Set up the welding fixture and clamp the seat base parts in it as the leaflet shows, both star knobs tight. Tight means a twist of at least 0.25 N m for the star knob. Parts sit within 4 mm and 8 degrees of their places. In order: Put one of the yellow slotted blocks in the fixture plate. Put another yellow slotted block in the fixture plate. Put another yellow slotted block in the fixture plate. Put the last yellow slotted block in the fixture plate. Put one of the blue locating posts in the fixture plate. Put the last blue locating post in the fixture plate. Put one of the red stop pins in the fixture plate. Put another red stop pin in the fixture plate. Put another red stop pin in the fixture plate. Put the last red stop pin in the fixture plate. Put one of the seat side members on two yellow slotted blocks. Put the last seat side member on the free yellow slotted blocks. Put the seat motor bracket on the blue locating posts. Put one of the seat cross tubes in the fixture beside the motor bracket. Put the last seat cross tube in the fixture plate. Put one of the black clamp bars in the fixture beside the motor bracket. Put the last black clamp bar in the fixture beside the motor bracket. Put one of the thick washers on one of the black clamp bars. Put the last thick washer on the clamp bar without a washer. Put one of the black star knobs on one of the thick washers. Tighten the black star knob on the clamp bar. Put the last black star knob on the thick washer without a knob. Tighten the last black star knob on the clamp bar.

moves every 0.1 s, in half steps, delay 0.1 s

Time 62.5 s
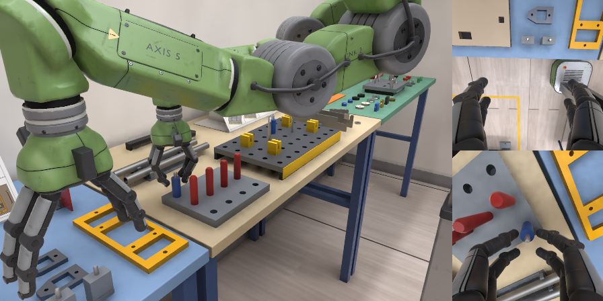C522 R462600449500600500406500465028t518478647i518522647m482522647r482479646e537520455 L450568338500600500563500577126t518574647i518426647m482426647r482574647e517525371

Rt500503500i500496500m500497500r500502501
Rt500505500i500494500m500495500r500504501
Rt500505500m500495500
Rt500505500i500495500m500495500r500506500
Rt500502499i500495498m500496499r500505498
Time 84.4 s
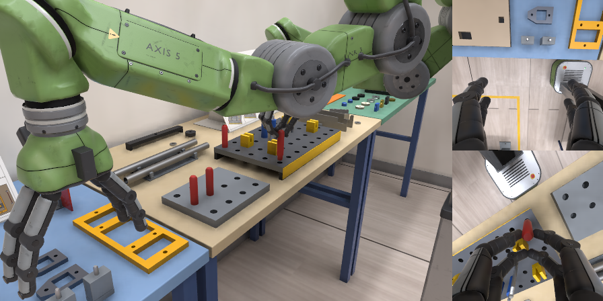C522 R531584485500600500406500465014t518486646i518516646m482506643r482494643e602543463 L450568338500600500563500577126t518574647i518426647m482426647r482574647e517525371

R504498500
hold
hold
hold
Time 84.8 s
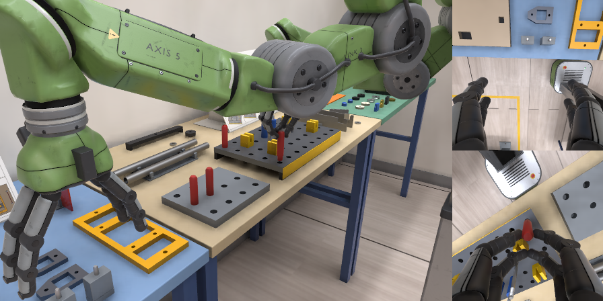C522 R531584485500600500406500465014t518486646i518516646m482506643r482494643e602543463 L450568338500600500563500577126t518574647i518426647m482426647r482574647e517525371

hold
hold
R504500500
hold
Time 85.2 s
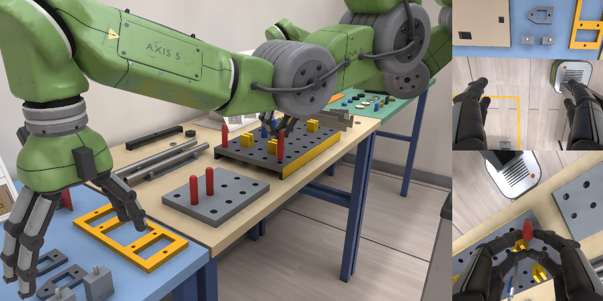C522 R531584485500600500406500465014t518486646i518516646m482506643r482494643e602543463 L450568338500600500563500577126t518574647i518426647m482426647r482574647e517525371

hold
hold
R502504501
R504512502
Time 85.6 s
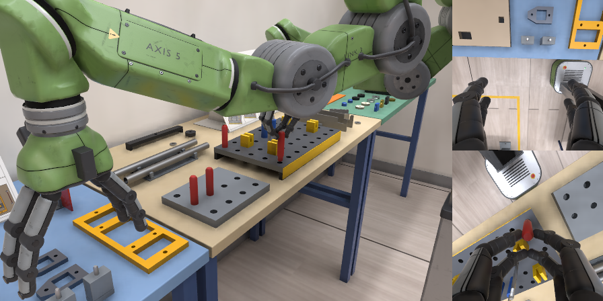C522 R531585485500600500406500465014t518486646i518516646m482506643r482494643e602543463 L450568338500600500563500577126t518574647i518426647m482426647r482574647e517525371

R504514500
R504516500
R502516501
R502516501
